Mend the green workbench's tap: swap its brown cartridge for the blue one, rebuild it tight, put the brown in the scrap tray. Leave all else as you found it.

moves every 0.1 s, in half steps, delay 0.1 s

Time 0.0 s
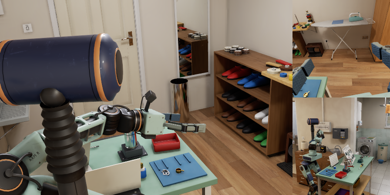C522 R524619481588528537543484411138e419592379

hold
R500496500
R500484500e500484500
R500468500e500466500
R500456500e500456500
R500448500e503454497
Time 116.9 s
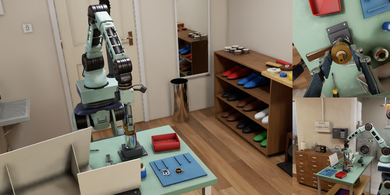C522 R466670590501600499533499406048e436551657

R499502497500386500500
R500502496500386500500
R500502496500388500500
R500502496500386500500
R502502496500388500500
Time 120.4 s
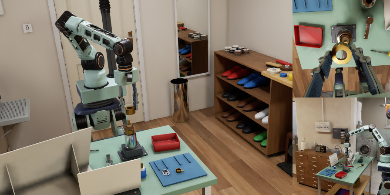C522 R468650594501600499411500455048e400557645

R533544569500564500500
R535556575500570500500
R535564575500576500500
R529566572500582500500
R519572561500588500500
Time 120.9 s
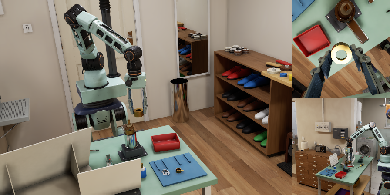C522 R478664614500600499402501517048e410551652

R509578550499594497500
R499578532499596497500
R488578521500596500500
R484574512500590500500
R484568506498582499500
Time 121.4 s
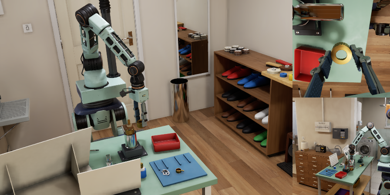C522 R478686624501600499451501587048e424551653

R485562504500562500500
R490558502500540500500
R495548502500520500500
R497538501
R500530500
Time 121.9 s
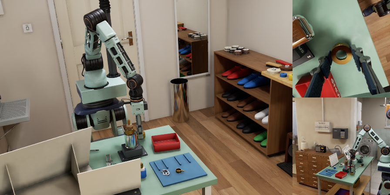C522 R475702625501600499491501600048e433557648

R500524500
R500516500
hold
R500516500500500500500
hold
R500516500500500500517
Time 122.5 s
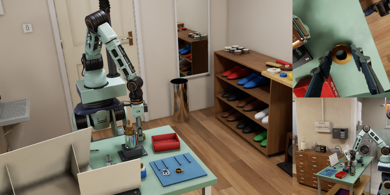C522 R476704625501600499491501600048e435559647

R500510500
R500500500
R500488500
hold
hold
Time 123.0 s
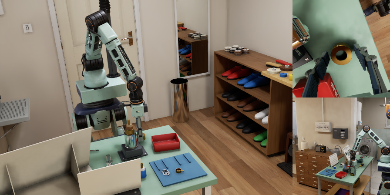C522 R475704625501600499491501600066e435559647

hold
hold
hold
R500476500
R502448501500502500497e471472522
R504424500495516498500e469454545
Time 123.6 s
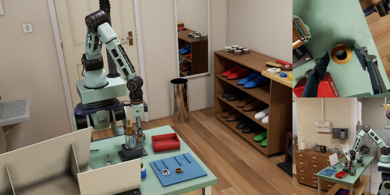C522 R476702625501600499491501600066e434558648

R510410498487532494493
R516408498481552489500
R519414496476566485494
R514420484476570481500
R504422471477570477495
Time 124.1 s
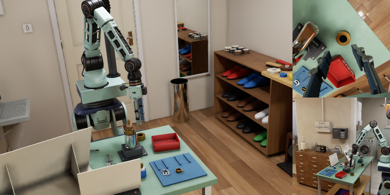C522 R479679624506599484528514595051e430542669

R487430455480562476500
R477436439483554475496
R465442430485550474500
R461448426487546475496
R461450426486542476500
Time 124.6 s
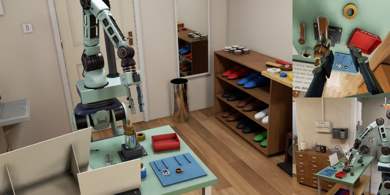C522 R475660611513591462577515562042e424535687

R465456432488536477500
R471474443491528481500
R477496457493522486500
R487520475495514491500
R494532489495506496500
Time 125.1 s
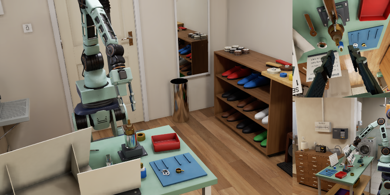C522 R466651594517584449594501533038e421535688

R496522494
R498508499500500500500
hold
hold
R502514496498500499500
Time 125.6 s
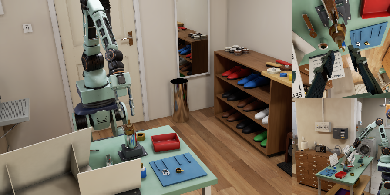C522 R465656593517583448595500531038e424536685

R502528495
R503532493498500499500
R501526492498502499500
R502516496
hold
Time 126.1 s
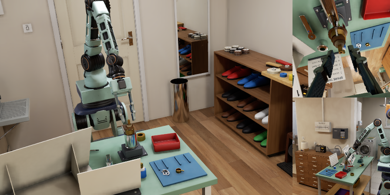C522 R465662591518583446595499530038e432538682

hold
R500500500500500500462
R500500500
hold
hold
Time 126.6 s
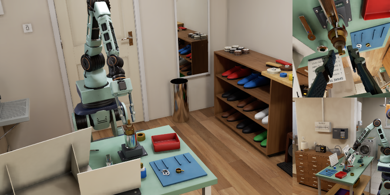C522 R465663591517583446595499530028e433538682

hold
hold
hold
hold
hold
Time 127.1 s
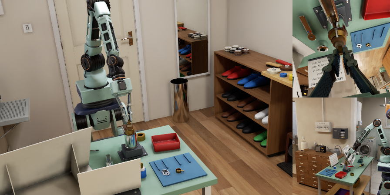C522 R465663591517583446595499530009e433538682

hold
R500478500
R502456501
R505448502501498498500
R515460506501494498500
R528480510500490500500
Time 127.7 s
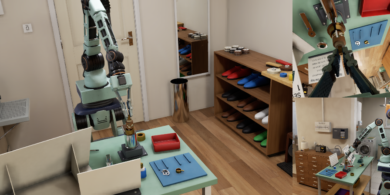C522 R466655591518583446595499530009e425536684

R542500514502486501500
R559520520502482501500
R573534524502478501500
R584540528502474501500
R587542530502472501500
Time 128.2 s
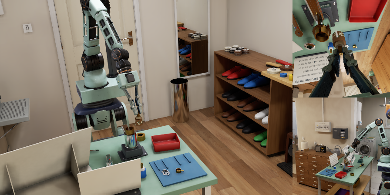C522 R479657596524583450590500544009e426537682

R587542530500472500500
R585544531498474499500
R572544525498478499500
R555548520498482499500
R532554512501490498500
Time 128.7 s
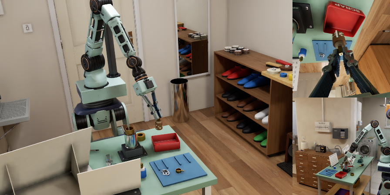C522 R502669604535584458577500564009e440543676

R515548505501496498500e559528500
R506528501e540518504
R502508501e515506505
Re502500501
hold
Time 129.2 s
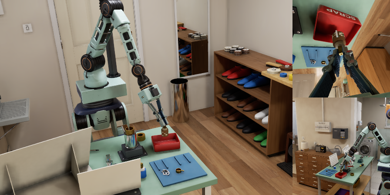C522 R507679606538583460573499568009e452548675

hold
R498522499
R499546497
R502554496
R502548496497500501500
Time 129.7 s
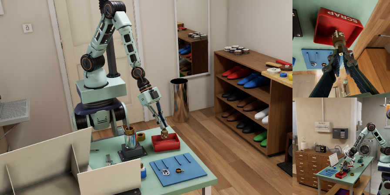C522 R506684605538584460574499568009e457551675

R498536499
R498526499
R500514500
hold
R499504502
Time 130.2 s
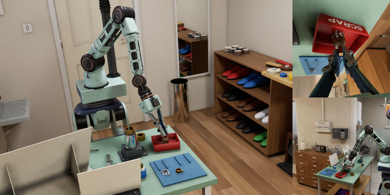C522 R507692605538583459574500568009e466558674

hold
R499504502500500500527
R499502502
hold
hold
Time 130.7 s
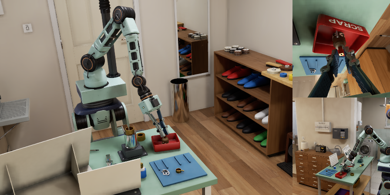C522 R506693605538583459574500568021e466558675

R500498500
hold
hold
R500476500
R500454500
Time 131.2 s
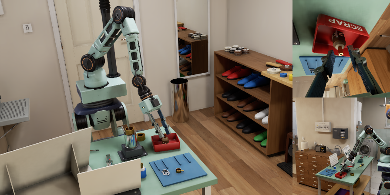C522 R507692605538583459574500568036e466558675

R495448496501500503500
R494456489500500504500
R487472470497500507500
R476490455492498512500
R466502434493498516500
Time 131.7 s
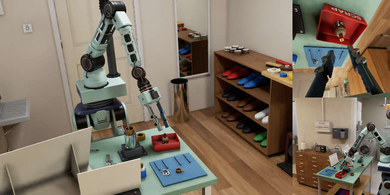C522 R505681602535584458574503568036e455550674

R457508420496498520500
R457508415498496519500
R457506415502496516500
R459506416507496510500
R456506412509494504500
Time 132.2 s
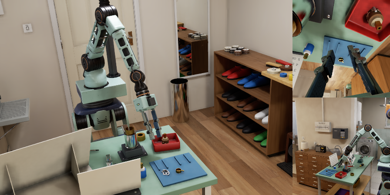C522 R494682581522587456570518569036e444554657

R456508412510492498500
R458508413510490491500
R459508414509486484500
R459508414505484478500
R466504428501486478500
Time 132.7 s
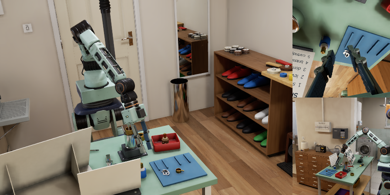C522 R482684557528590466564509576036e415570633

R476502446500490480500
R488502468499494487500
hold
hold
hold
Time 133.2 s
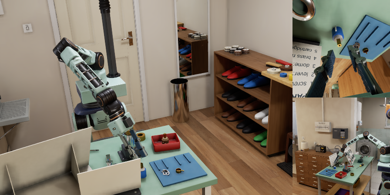C522 R476684544543585470559499581036e397585626

R501518498
R502534496499502502500
R503540497499504502500
R502534496
R501520498
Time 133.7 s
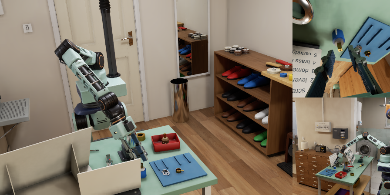C522 R476690543541585469560500580036e399587624

hold
hold
R500500500500500500464
R500500500
hold
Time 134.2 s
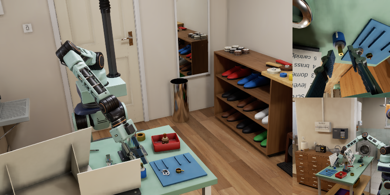C522 R476693543541585468560501580035e400589624

hold
hold
hold
hold
hold
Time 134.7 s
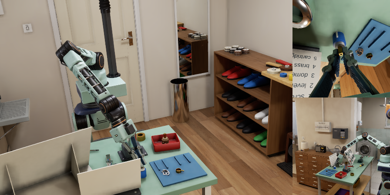C522 R476693543541585468560500580009e400589624

hold
hold
R500472500
R498442504500502500500
R495418517502506501500
R492410532502512501500
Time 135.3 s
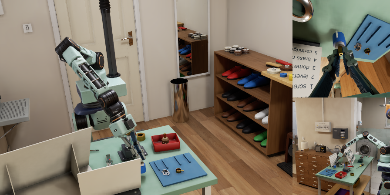C522 R476684544541585468561500579009e400585625

R488412552502520501500
R482424571503528503500
R477436582503532503500
R479444587503532503500
R478446589504534502500
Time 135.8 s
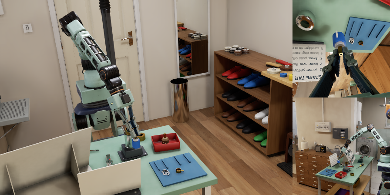C522 R472664561532586461577500563009e404558644

R477446591502534501500
R479448587499532502500
R481454581499530502500
R486474566500526500500
R488496547500518500500
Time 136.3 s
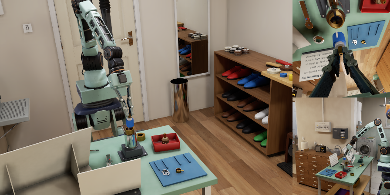C522 R467650585519586453593501538009e415538675

R494520528500510500500
R497534516500506500500
R499528508
hold
R500500500
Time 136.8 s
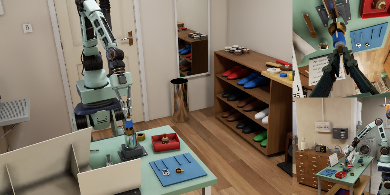C522 R465655591515586451595500531009e419537680

hold
R500502500
R500508500498502499500
R500516500496502498500
R500518500496502498500
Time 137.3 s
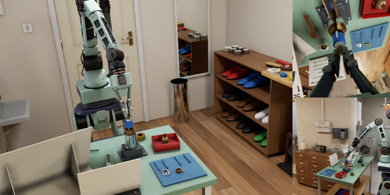C522 R465657591515585450595500530009e420537680

R500514500
R500508500
hold
hold
hold
R500508500
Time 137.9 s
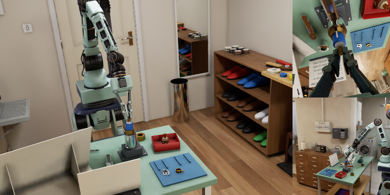C522 R465659591516585449596500529009e422537679

R500516500
R500520500e510506487
R500518500e509506489
R500512500
hold
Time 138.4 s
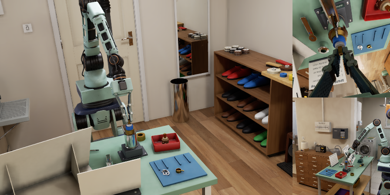C522 R466663591516585450596500529009e424538676

hold
R500504500500500500527
R500502500
hold
hold
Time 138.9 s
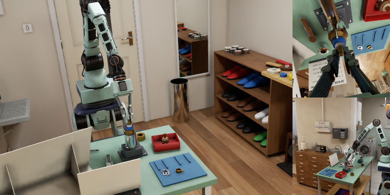C522 R466664591516585449596500529018e425539676

R498498499
hold
hold
hold
R500474500
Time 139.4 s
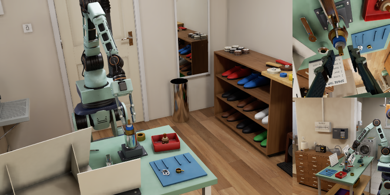C522 R465664590516585449596500529036e425539676

R502450501501498503500
R501436507502492505500
R504440515504484511504
R509460524507472518500
R511490534509460524509
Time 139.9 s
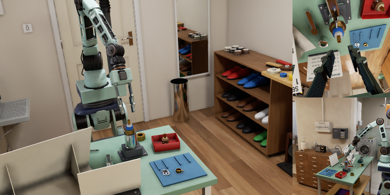C522 R466650593514587452593505537040e417536683

R515518544513446530500
R517540556516434533506
R517552560518426534500
R517558560518424532506
R519562561522420529500e492526429
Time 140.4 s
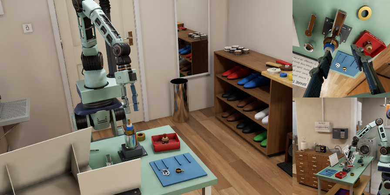C522 R470658607509595471553520582054e416537679

R519568561523422523505
R515578555522428519500
R514588552520434513500
R513592539516448507503
R508594527513462506500
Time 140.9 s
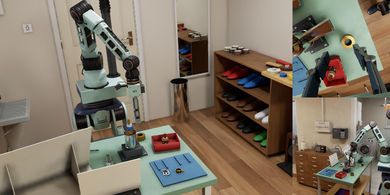C522 R475679622502600494486507599064e417547657

R503586517507478503500
R502568510502490501500
R499536506
R499510502
hold
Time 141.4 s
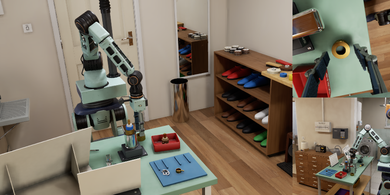C522 R476697625501600499471501596066e423558644

hold
R501518498
R501534498
R501540498
R500534500
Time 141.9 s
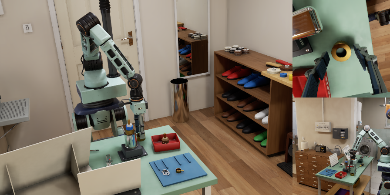C522 R476701625501600499471502596066e425561642

R498520499
R500506500
hold
R500500500500500500470
hold
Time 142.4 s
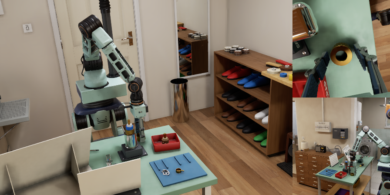C522 R476705625501600499471502596066e428563640

hold
hold
hold
hold
hold
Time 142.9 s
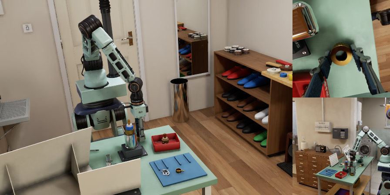C522 R476705625501600499471502596049e428563640

hold
R500474500500498500500
R502446501500492500500e465476515
R507430499500472500500e453474516
R511428496502450501500e454480515
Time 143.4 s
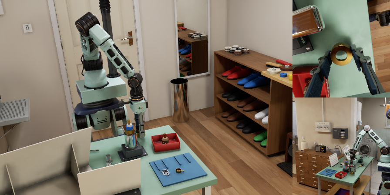C522 R476698625501600498466502594049e424560642

R516426494502430501500e456486511
R517424492503416499500e456492505
R514422484503408499500e454498499
R509422475502404501500e454506495
R498422460502404501500
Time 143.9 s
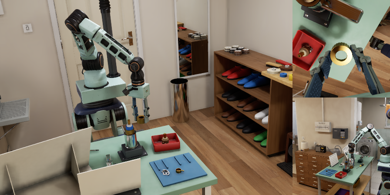C522 R479676622501600499412501547049e412556645

R486424443502406501500
R474430430503412499500
R468438424501422498500
R464442423500426500500
R464444423500428500500
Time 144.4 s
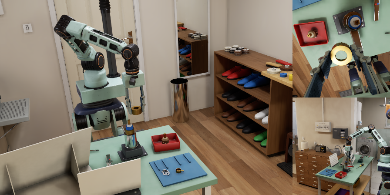C522 R473657605501600500405501468049e398561642

R469456432500438500500e477532477
R474472445500450500500
R483500464499466502500
R491524481499480502500
R496552489500490500500
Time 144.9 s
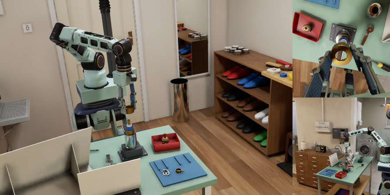C522 R466650591500600501430501429049e393569637

R499568497
R498564499498500499500
R499548502
R499526502
hold
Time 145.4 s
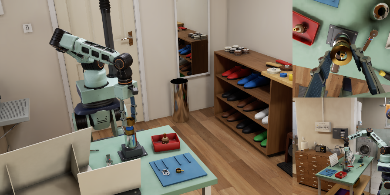C522 R466665590500600500432500427049e392574633

hold
hold
R496512498500488500500
R495526498498480499500
R497528497499486497500e489520491
R500518500e492516492
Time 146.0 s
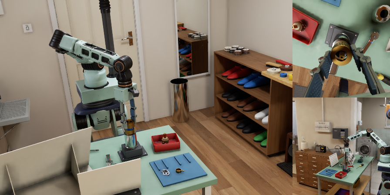C522 R465668589501600500438500422049e391576632

R500508500500498500500
hold
hold
hold
R500502500
R500506500500504500500
